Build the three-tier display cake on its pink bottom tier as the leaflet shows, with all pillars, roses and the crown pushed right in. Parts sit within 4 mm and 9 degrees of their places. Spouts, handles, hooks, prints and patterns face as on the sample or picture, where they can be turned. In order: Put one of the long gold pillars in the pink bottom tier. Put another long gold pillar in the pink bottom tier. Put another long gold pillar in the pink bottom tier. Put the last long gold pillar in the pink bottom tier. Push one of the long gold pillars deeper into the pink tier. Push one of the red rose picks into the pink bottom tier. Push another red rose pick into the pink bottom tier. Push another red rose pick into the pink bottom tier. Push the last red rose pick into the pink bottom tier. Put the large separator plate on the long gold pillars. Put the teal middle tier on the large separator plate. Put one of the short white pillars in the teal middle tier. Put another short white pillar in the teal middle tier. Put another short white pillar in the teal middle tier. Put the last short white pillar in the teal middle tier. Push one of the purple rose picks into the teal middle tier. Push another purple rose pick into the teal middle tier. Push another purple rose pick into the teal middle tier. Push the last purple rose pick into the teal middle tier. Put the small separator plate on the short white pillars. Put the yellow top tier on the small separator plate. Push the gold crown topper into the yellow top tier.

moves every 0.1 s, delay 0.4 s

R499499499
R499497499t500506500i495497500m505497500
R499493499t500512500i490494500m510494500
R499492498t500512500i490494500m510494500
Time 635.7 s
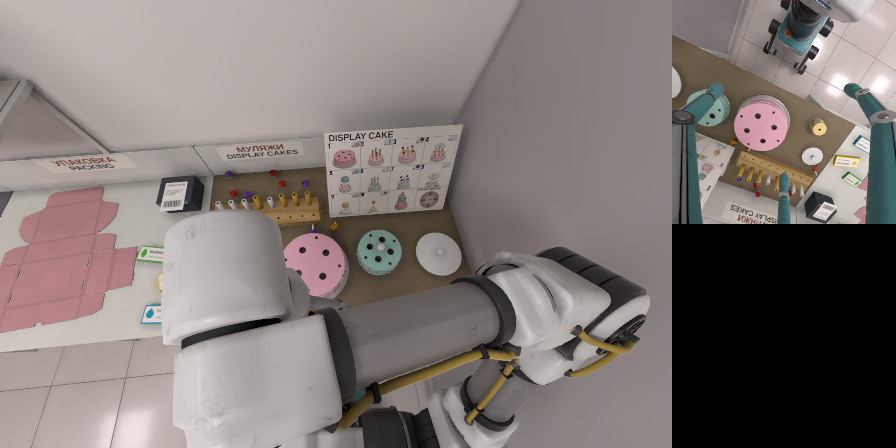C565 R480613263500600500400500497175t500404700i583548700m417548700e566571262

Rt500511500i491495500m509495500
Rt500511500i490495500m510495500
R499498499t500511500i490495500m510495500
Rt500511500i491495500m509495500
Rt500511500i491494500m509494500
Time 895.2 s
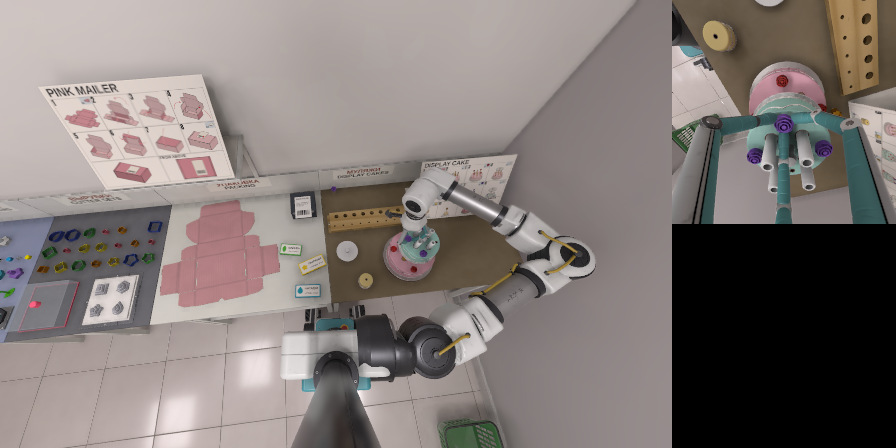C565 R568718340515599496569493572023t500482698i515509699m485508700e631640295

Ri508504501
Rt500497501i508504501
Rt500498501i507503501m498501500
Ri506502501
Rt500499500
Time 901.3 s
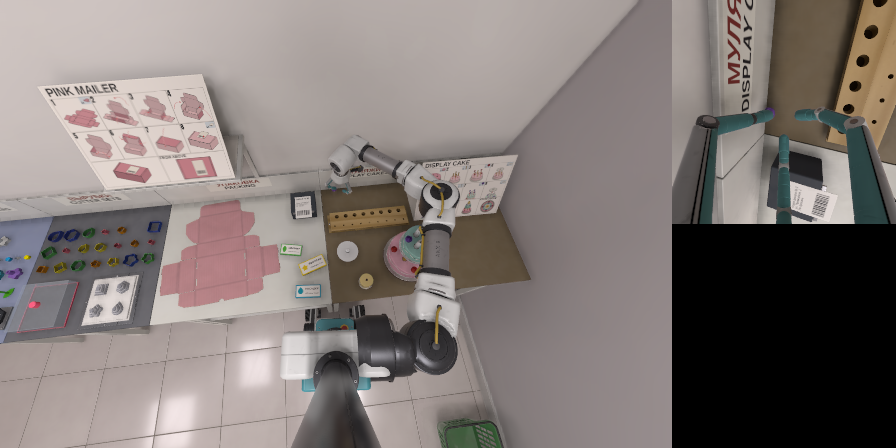C565 R502743415499597526465524409035t500476700i521512700m479512700e571653342

R492517509503523508500
R493516508503522508500
R494516507502519508500
R494515506502515506500
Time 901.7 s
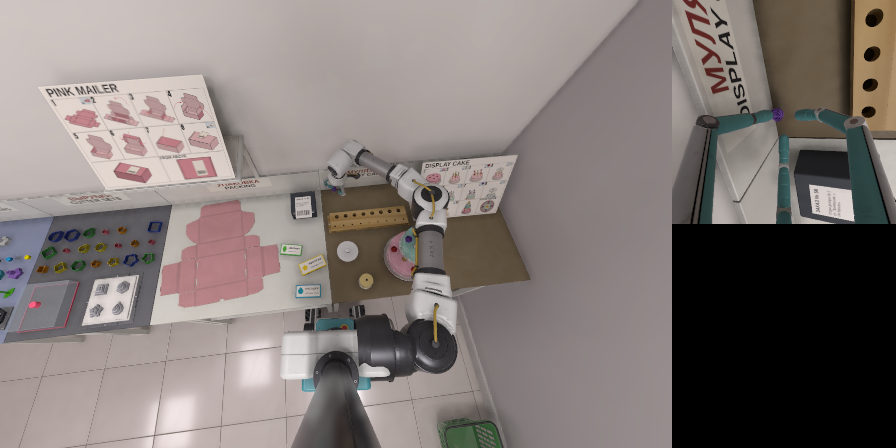C565 R499751419497596529441522423035t500476700i521512700m479512700e567658342

R495514505501511504500
R496512504501506502500
R498509503
hold
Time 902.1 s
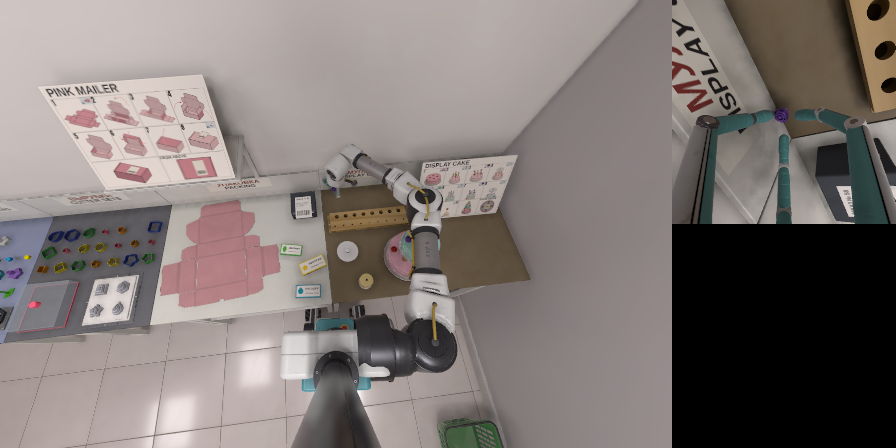C565 R497756422496595532423517439035t500476700i521512700m479512700e564662342

hold
hold
hold
R499505502t500498500i502501500m498501500
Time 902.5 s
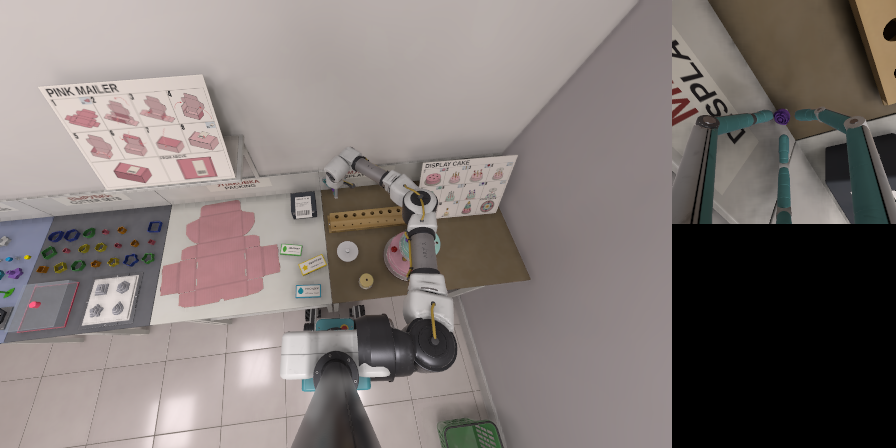C565 R496760424496594533419516443035t500476700i521512700m479512700e562665342

R498511505
R498516507i501501500m499501500
R498517507
R499512504
hold
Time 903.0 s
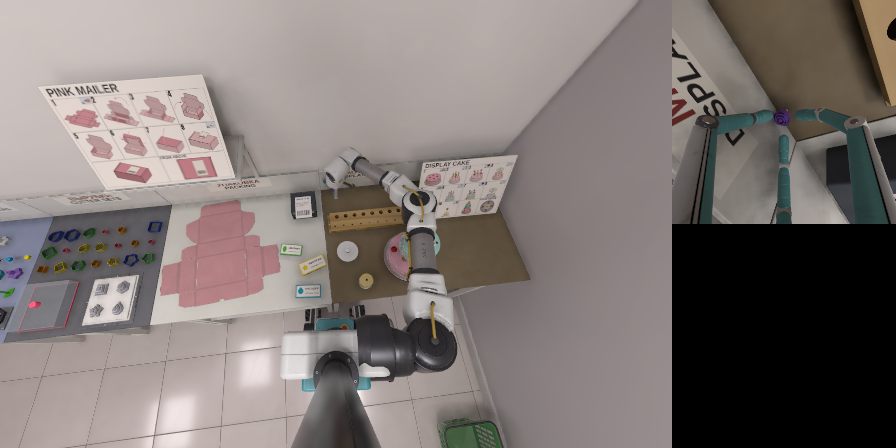C565 R496762425496594533420516443038t500474700i522513700m478513700e561666342

hold
Rt500503500i497498500m502497500
Rt500505500i495497500m504496500
Rt500505500
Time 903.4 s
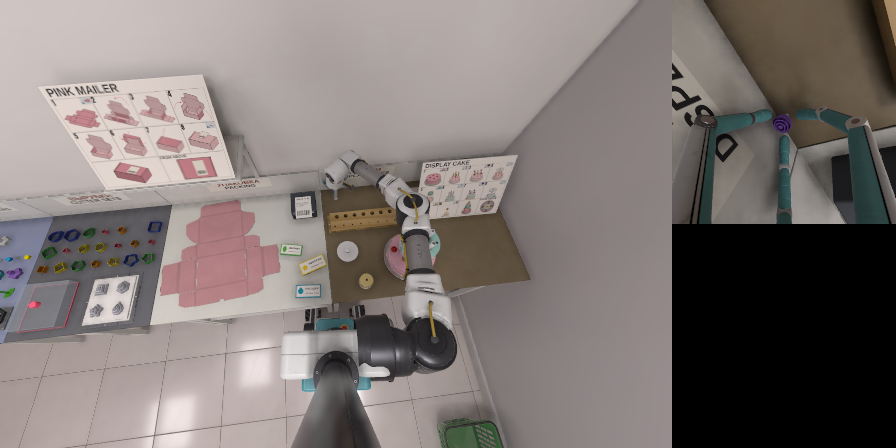C565 R496767426496594533420516443038t500474700i522513700m479514700e558669342

R499499499t500505500i495497500m504497500
Rt500505500i496497500m504498500
Rt500505498i494497498m506496498
Rt500509497i488493496m512493496
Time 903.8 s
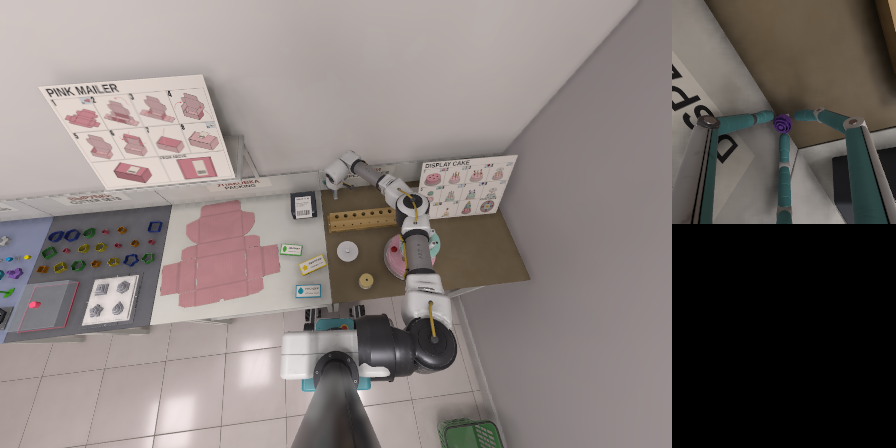C565 R496767427496594533420516443029t500479700i518510700m483510700e558669342

Rt500513495i482490493m518489493
R499497498m517490493
R500491496
R502483493500499500500
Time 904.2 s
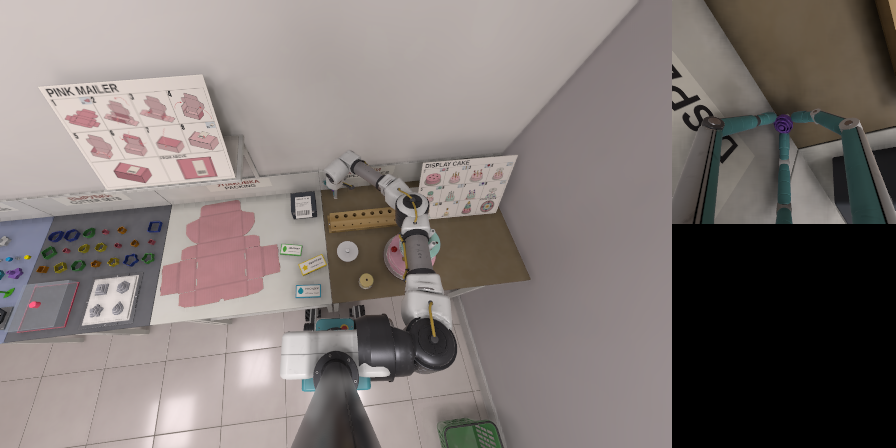C565 R496767427496594533420516443022t500482699i515509699m485509699e558669342

R510472487500497500500
R519463480500494500500
R530457472500490500500
R537455466500488500500
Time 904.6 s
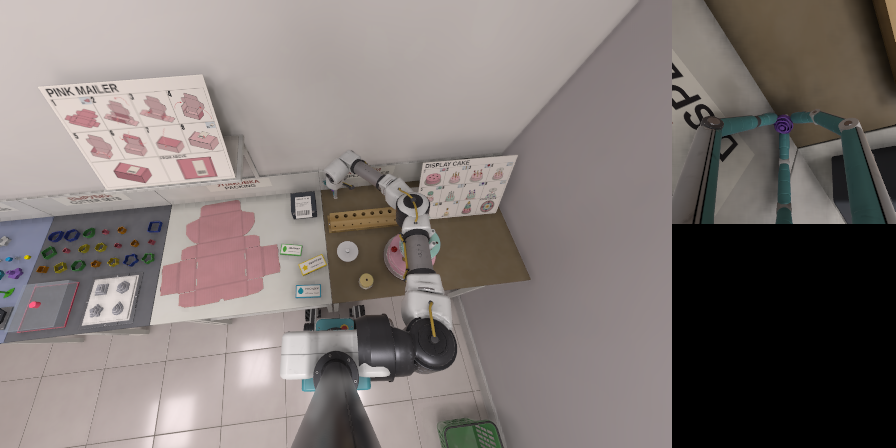C565 R496765426496594533420516443020t500483698i514508699m486509699e559668342

R541455463500486500500
R543455461499485500500
R544456461499483500500
R544456460499482500500e561478467
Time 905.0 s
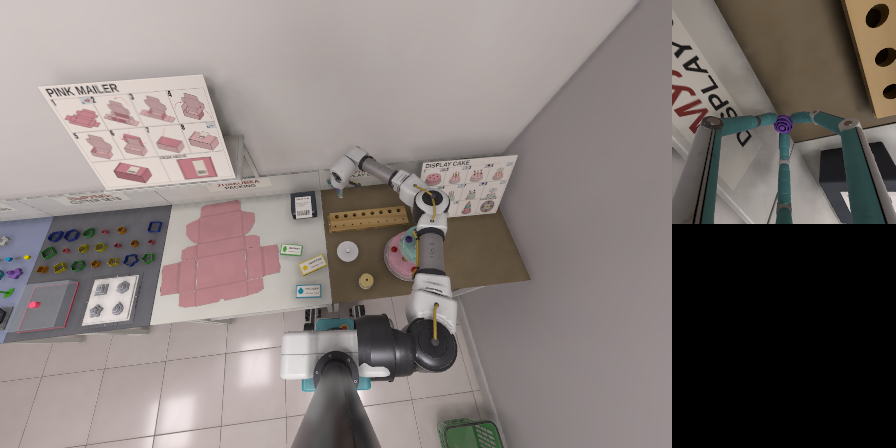C565 R504753419493594533425517436020t500483698i514508699m486509699e576660340

R544458460499482500500
R544459460499481500500
R544460460499481500500
R545461459499480500500
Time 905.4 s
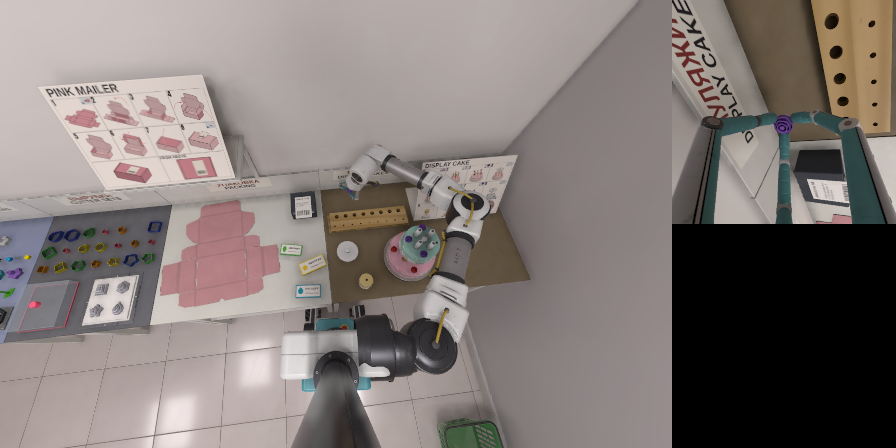C565 R518738406487594531438517423020t500483698i514508699m486509699e597652331

R545461459500480499500
R546461459500479499500
R546462459500479500500
R546463459499479500500
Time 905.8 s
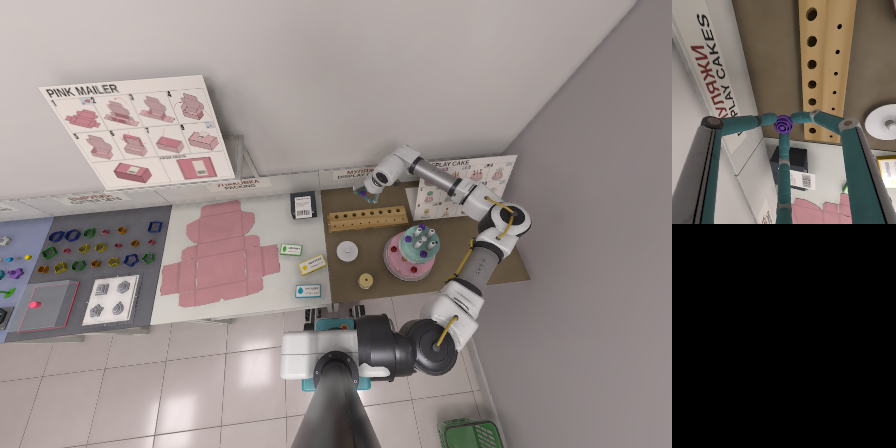C565 R532726393481594527456517412020t500483698i514508699m486509699e614647317

R547465458499479500500
R547465459499479500500
R547466458499480500500
R547468457499480500500
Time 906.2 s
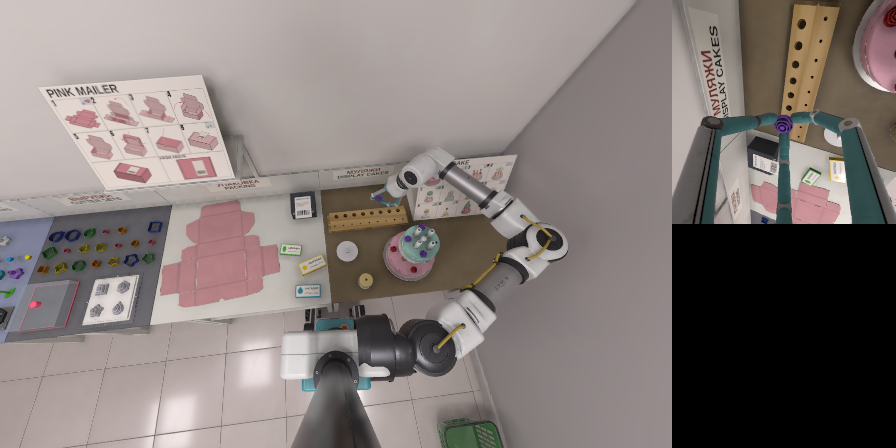C565 R547714380475594523477517404020t500483698i514508699m486509699e628645301

R548470456500481499500
R549471456500481499500
R550475455500482500500
R550479455499483500500
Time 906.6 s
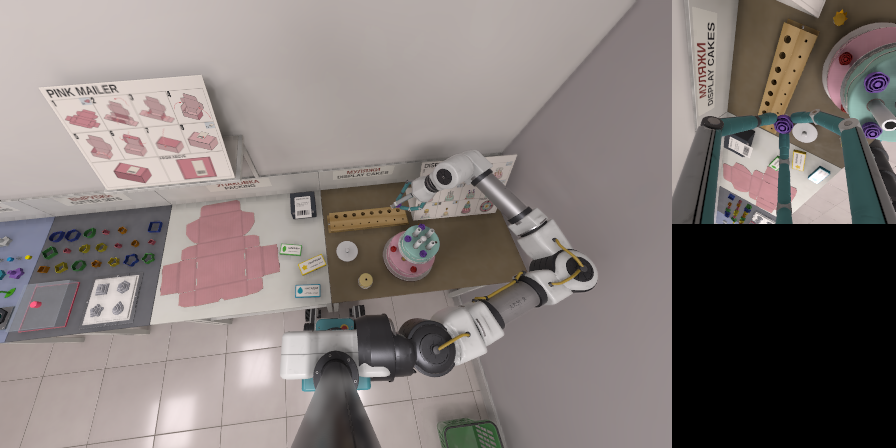C565 R562703367470594516500517401020t500483698i514508699m486509699e636646284

R548487456499485500500
R545494459499486499500
R538506464499488499500t500511497i483490493m517490493
R530517472499490500500e503509466
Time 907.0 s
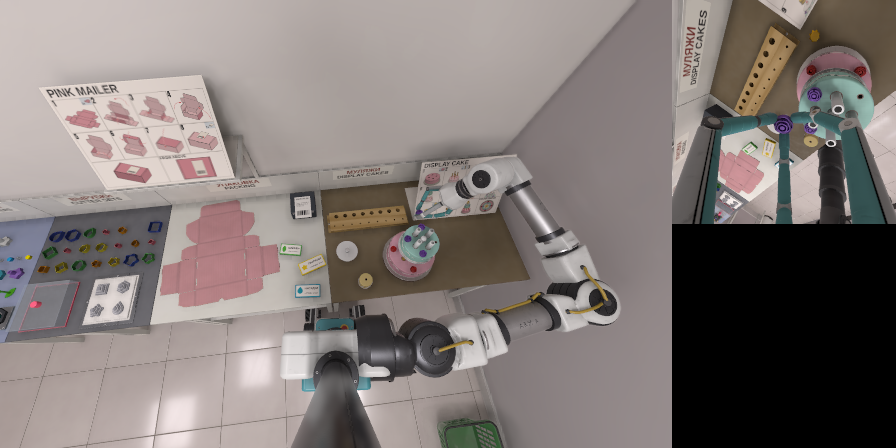C565 R579695352468594510520517403020t500483698i514508699m486509699e641647268

R520530481500493500500e501509474
R512538488500494500500e501508481
R505538494500496499500e500505488
R501531497e500502493
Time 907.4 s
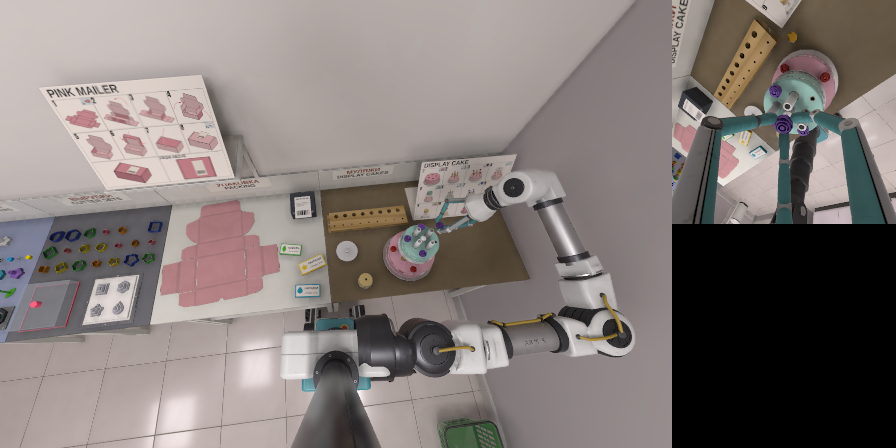C565 R592695340467594505534517407020t500483698i514508699m486508699e643649255

R499519499e500501496
Re500501497
hold
hold
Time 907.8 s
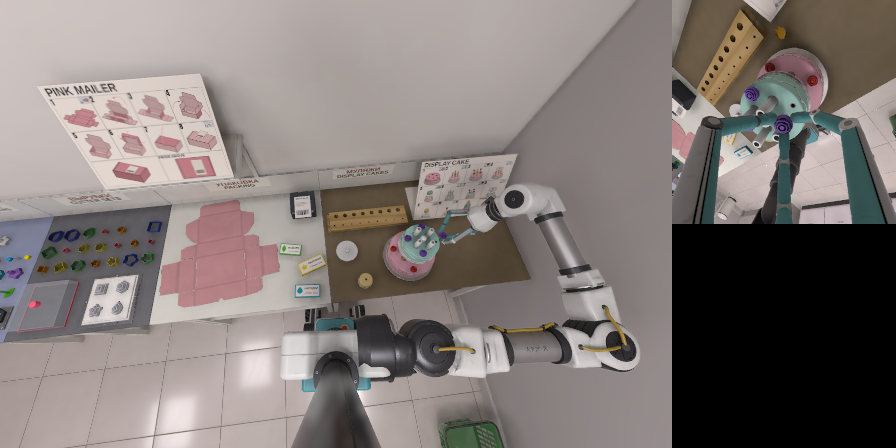C565 R595707337467594503539516409020t500483699i514508699m486508699e643650250

hold
R498499499t500512497i481490492m518489493
R497501499498500497500t500513496i479489491m519488492
R496503500497500494500t500514496m520488492
R495504500495500492500m520489491
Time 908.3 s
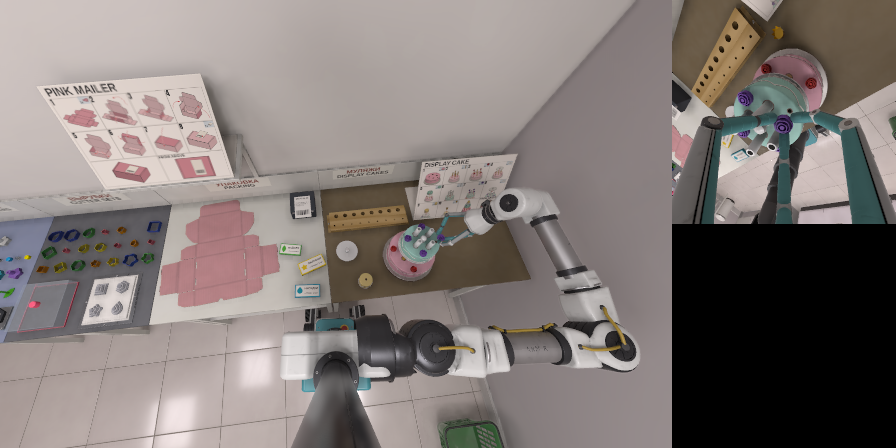C565 R595709337467594503539516409020t500483699i514508699m486508699e643650250

R495505500496500493500
R497506499497500495500
R498506499
R499506499
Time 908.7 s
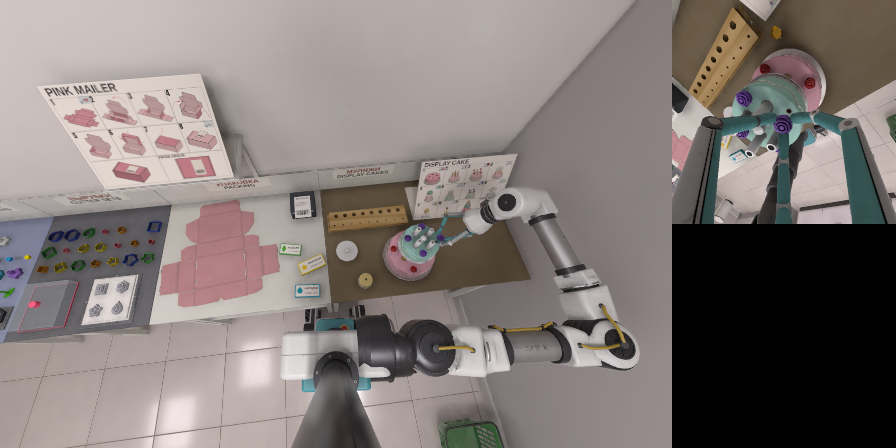C565 R595710337470596501539513409020t500483699i514508699m486508699e643650253

R499506499
R499506499
R498506499
R498507499
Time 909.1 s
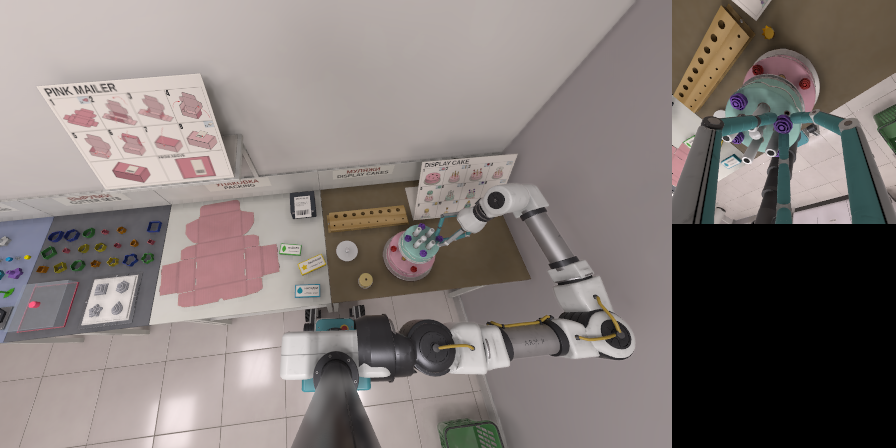C565 R595712337476597498540508409020t500483699i514508699m486508699e643650255

R498508499
R498509499
R498509499i481488492
R499509498
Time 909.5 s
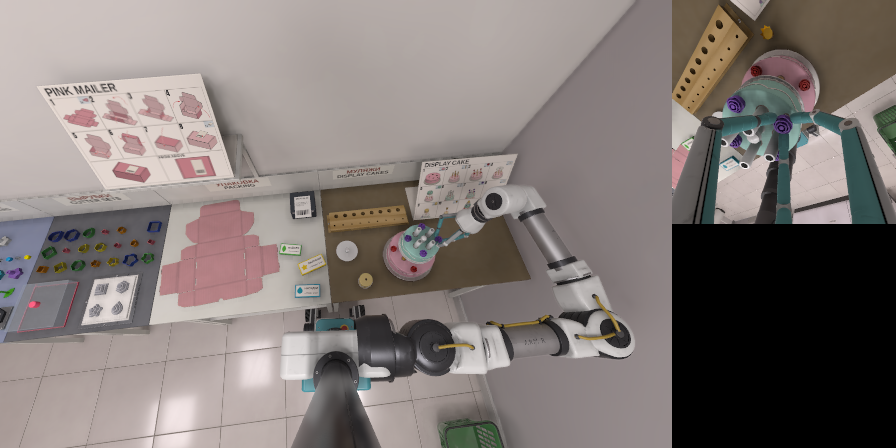C565 R595714337476597498540508409020t500483699i514508699m486508699e643650255

R499509498
R499510498
R499499499500500500500
Ri483489494m522490492
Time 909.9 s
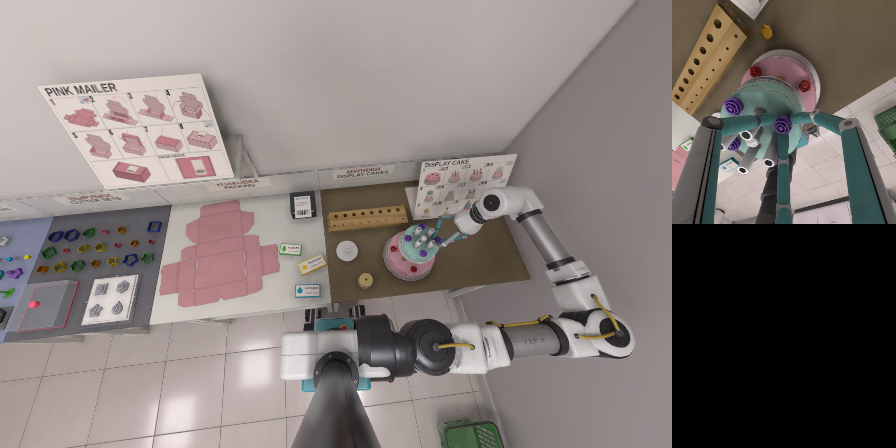C565 R595716337476597498540508409020t500483699i514508698m486508698e643650256

hold
hold
hold
hold
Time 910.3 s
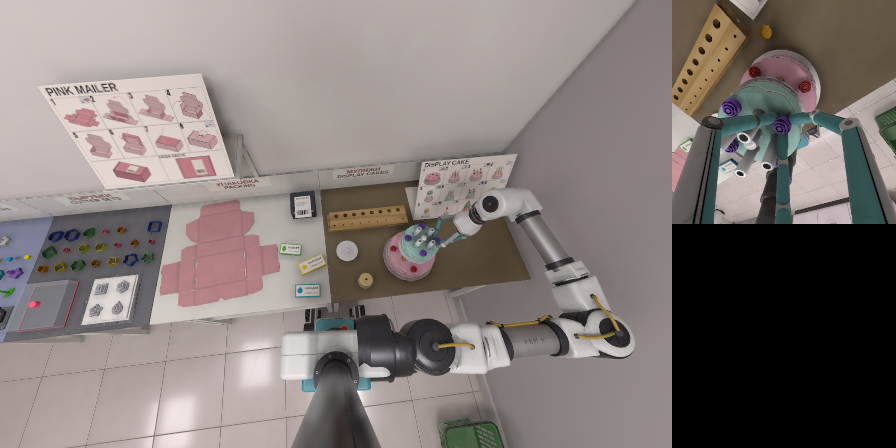C565 R595717338476597498540508409020t500482699i513507698m485507698e643650256

R499498499t500514496i484490494m519491493
Rt500506498i493495497m509496497
R499497499t500499500i500500501m499500500
Ri501500500m499500500
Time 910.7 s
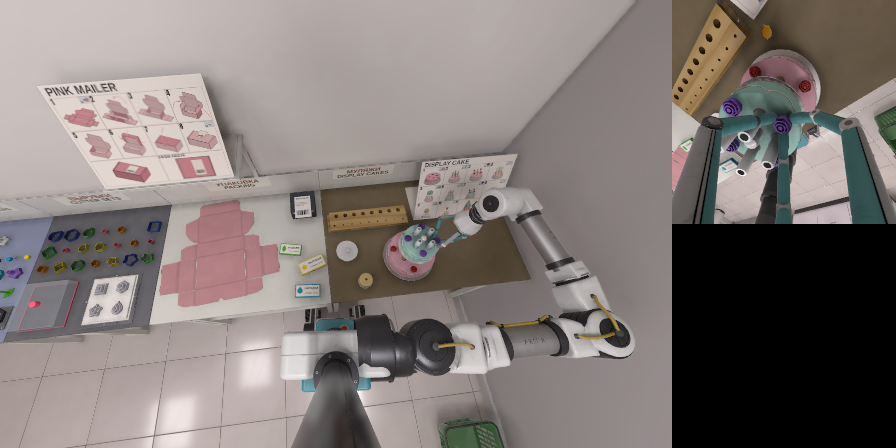C565 R595717337476597498540508409020t500482699i514507698m486508699e643650255

Rt500498500i501501500m498500500
Rt500498500i501501500m499501500
Rt500496500i503502500m497502500
Rt500495500i505503500m495503500
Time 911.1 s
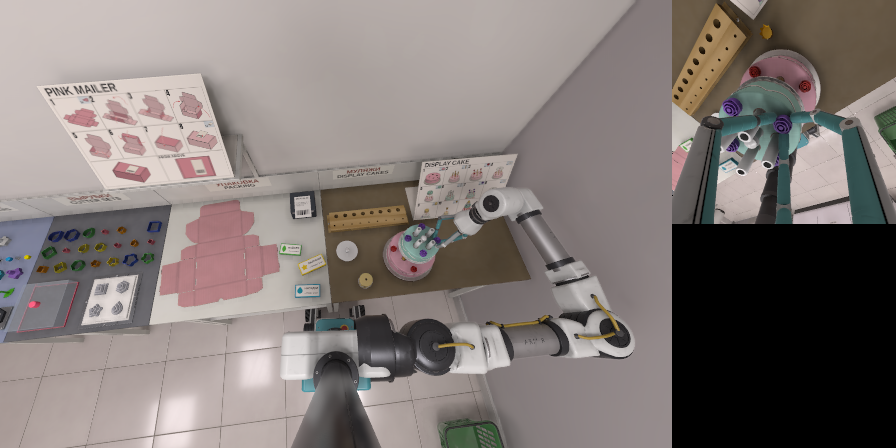C565 R595716337476597498540508409025t500480699i516508699m484509699e643650255

Ri505503500m495503500
hold
Ri502501500
hold
Ri501501500
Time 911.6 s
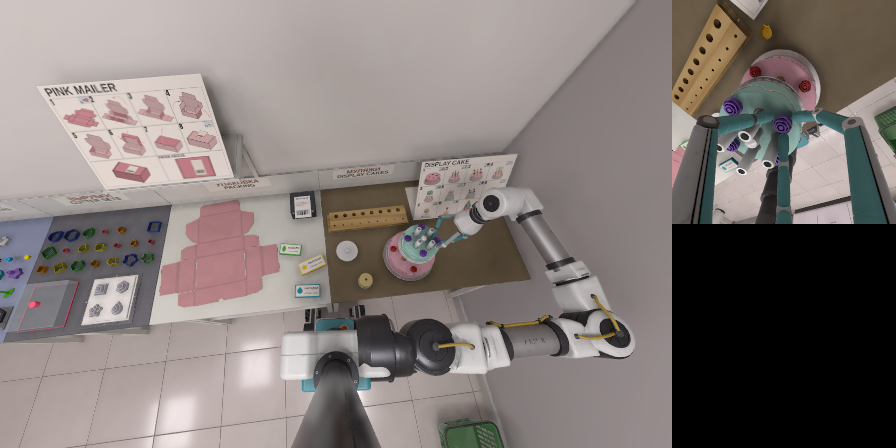C565 R595716337476597498540508409034t500476699i519511699m480511699e643650255

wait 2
R499491499t500498500i501501500m499501500
R499482499
R498470499
R498464499500501500500
R498469498499505500500
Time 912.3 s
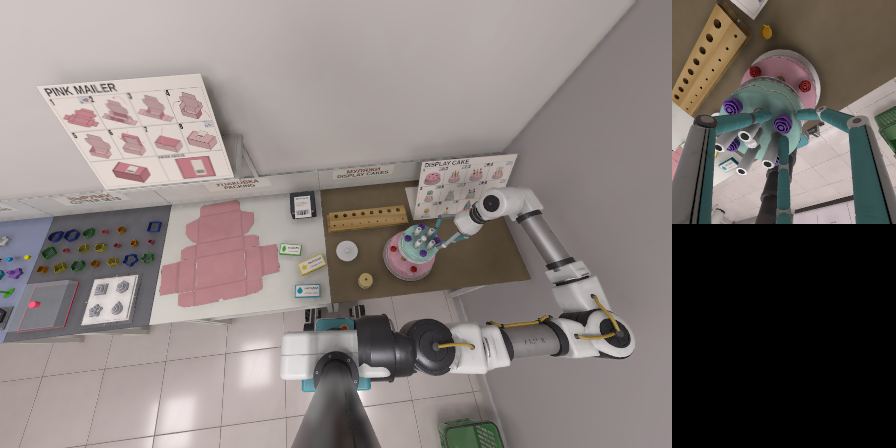C565 R595716337476597498540508409038t500475699i522513699m478512699e643650255

R499479499497510499500
R499492498496516499500
R499499499495520499500
R498503498495523499500
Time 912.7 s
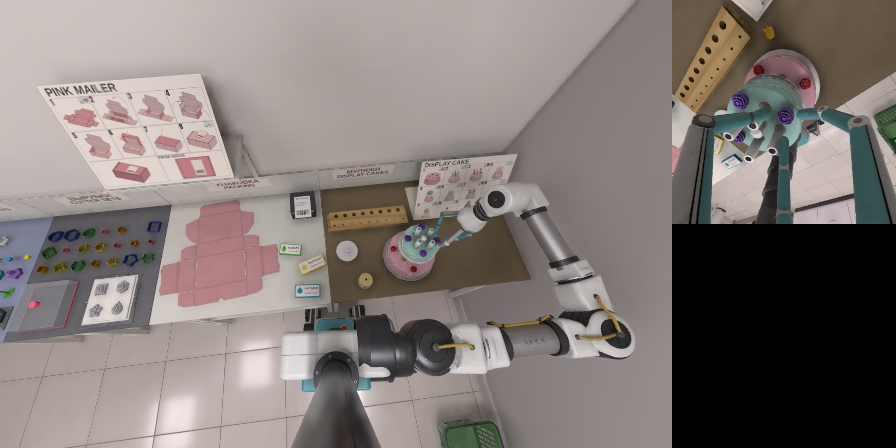C565 R595707337475597498539508408041t500473699i523514699m477513699e643649256

R498503498495524499500
R498503499495524498500
R499503499495524498500
R499503499495524498500
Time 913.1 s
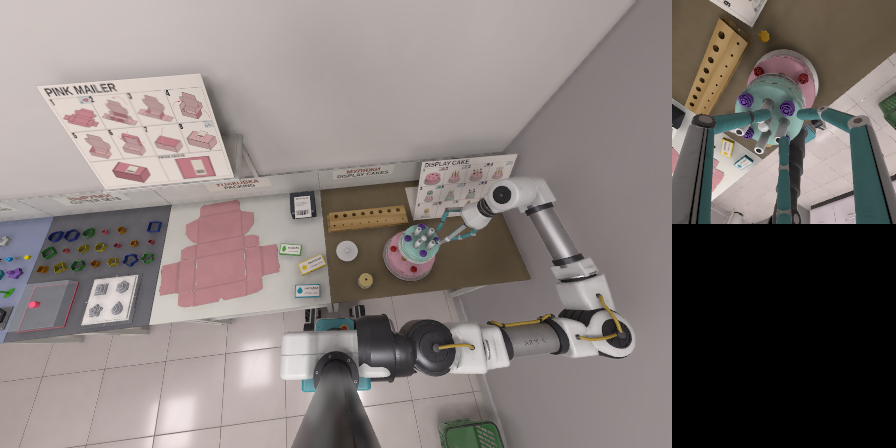C565 R595705337476597498522504403041t500473699i523514699m477513699e643649256

R499503498495524499500
R499503498495524499500
R498504498495523499500
R498504499495523499500i500500501
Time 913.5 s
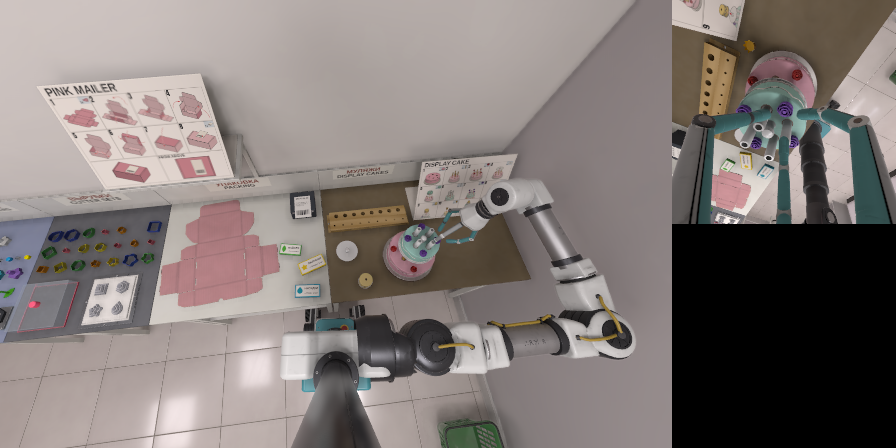C565 R595706337477597499495498400041t500473699i523514699m477513699e643649256

R498504499495521499500
R499503499497515499500
R499501499
hold
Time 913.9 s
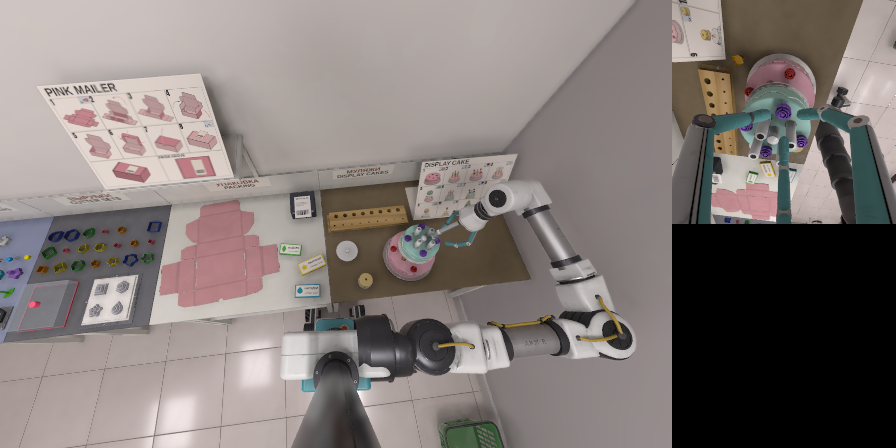C565 R595708337478598499469492405041t500473699i523514699m477513699e643649255

R499499499500501500500
hold
hold
R499505499t500501500i497498499m501499500
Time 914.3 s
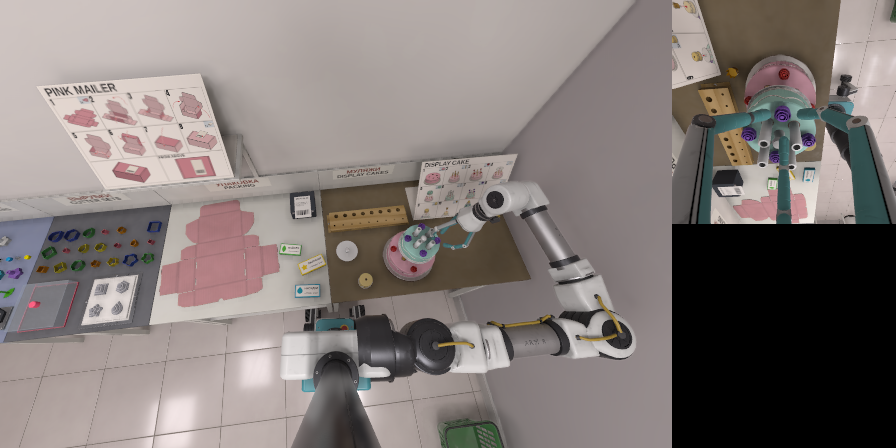C565 R595709337479598499454489412041t500473699i523514700m477513699e643649255

R500511500t500506498i491494497m508496498
R499516500t500501500i497498499m501499500
R497516500t500507499i492495498m508496498
R496512499t500498502i505503502m496502502
R497506499t500498501m497502501
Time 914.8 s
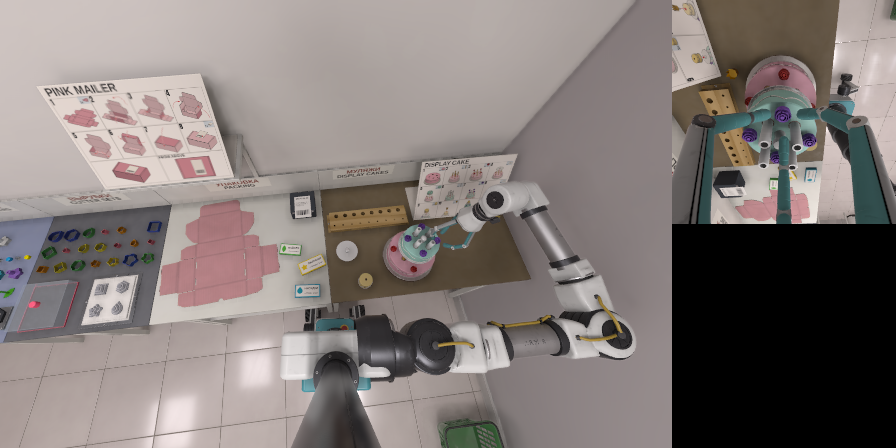C565 R595710337479598499453489412039t500473699i522513699m477513699e643649255

hold
R499499499t500503500i497499500m502499500
Rt500505500m504498500
Rt500505500i495497500
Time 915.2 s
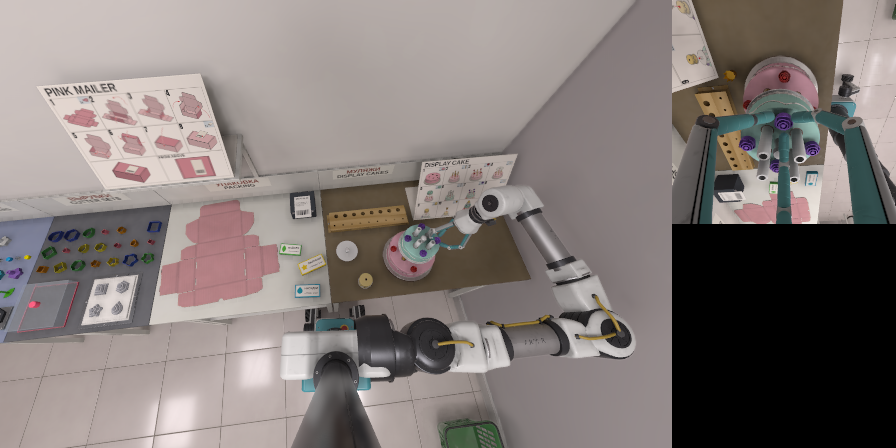C565 R594715337479598499453489412031t500477699i518510699m481511699e643649255

Rt500505500i496497500m504498500
Rt500505500i496498500m504498500
Rt500502500i498499500m501499500
Rt500506498i492495497m507496498
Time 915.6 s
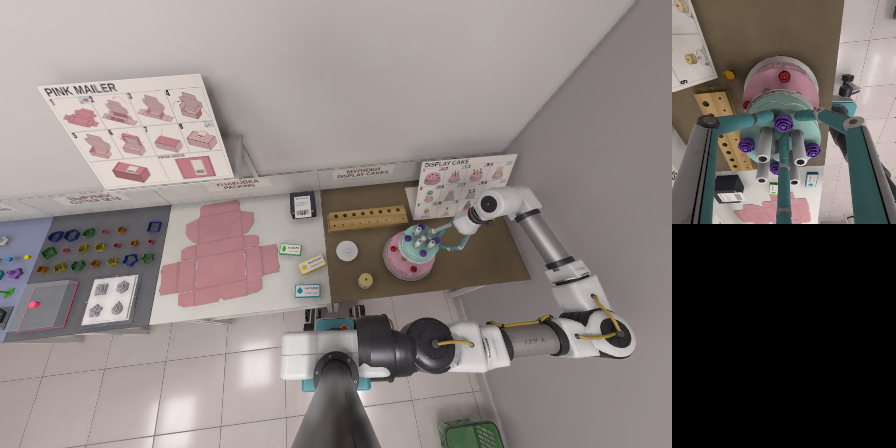C565 R594715337479598499453489412029t500479700i518511699m482511699e643649255

Rt500511496i485491494m514492495
Rt500514495i483490493m516491494
Ri483490493
R499499498i483489493m516491494
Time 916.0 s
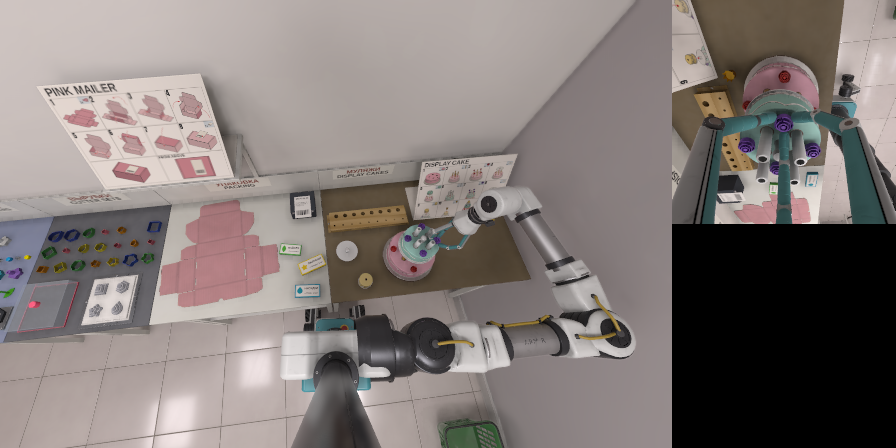C565 R594715337479598499453489412023t500482700i515509700m485509699e643649255

hold
hold
hold
Rt500513495i482488492m517490493
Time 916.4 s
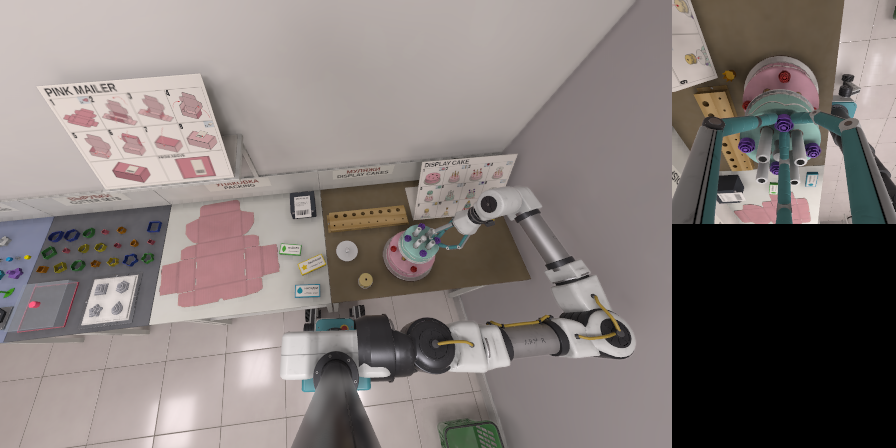C565 R594716337479598499453489412020t500484699i514509699m486509699e643649255

R499499499500500499500t500514495
hold
R499502499t500516494i479486490m520488491
R499504499t500513496i483488493m516490494
R499506498m516490493
R499508498t500515495i479486491m520488492
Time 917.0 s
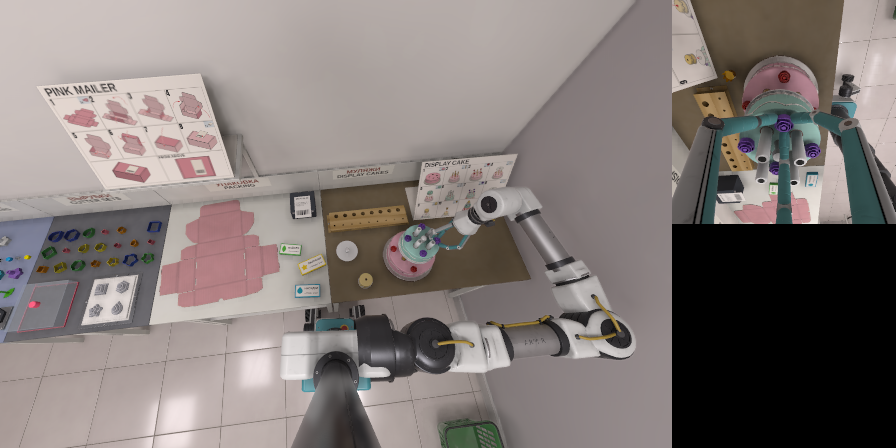C565 R594716337479598499453489412019t500484698i514508699m486508699e643650255

R499510499t500518494i477485489m522487490
R499510499t500520493i474483488m525485489
R499511499
R499498499i474485488
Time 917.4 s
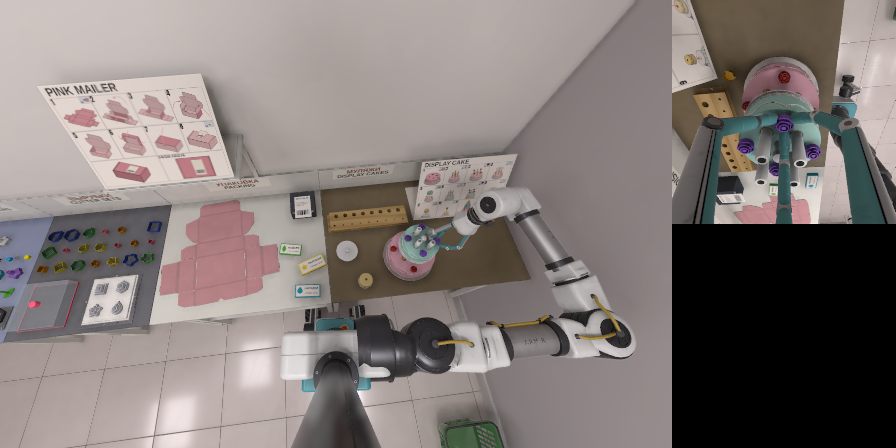C565 R595717337479598500453490412019t500484698i514508699m486508698e643650255

R499498499
hold
hold
hold
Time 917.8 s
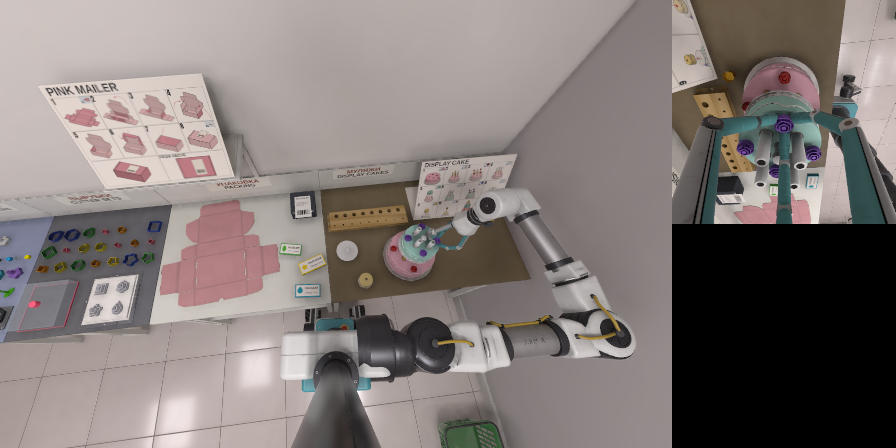C565 R595717338479598500453490412019t500484698i514508698m487508697e643650256

hold
R499501499t500527489i466480482m532481484
R499503499t500528488i464479481m534480483
R499506499i464478480m534479482
R498508498
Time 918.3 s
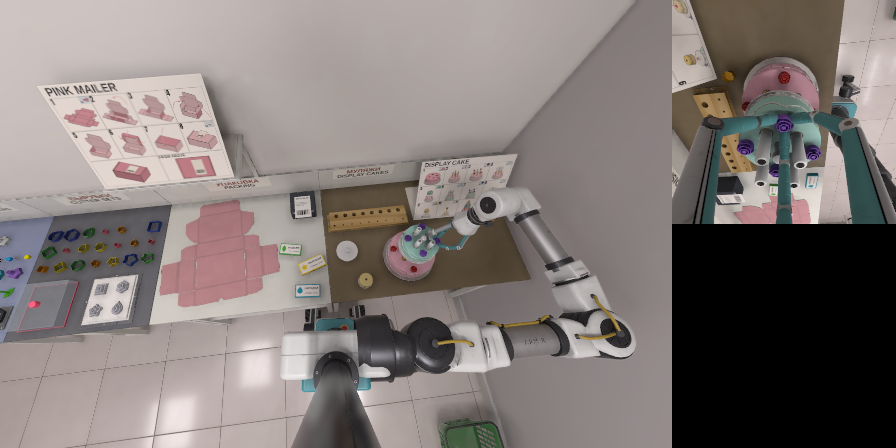C565 R595717337479598499453489412018t500484698i513508698m487508697e643650255

R498510498
R499511498
hold
R499499500500500500500
R499499500
